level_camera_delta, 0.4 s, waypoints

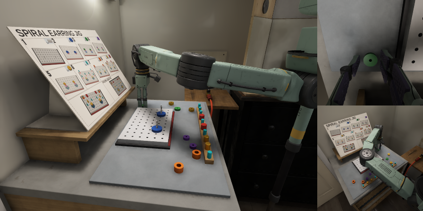R -76 317 804, 0 100 0, -14 0 -99, 44. Base. Camera 345, 0 38 92, 100 1 0

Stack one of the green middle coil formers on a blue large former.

R500500500500501500459 B500500500
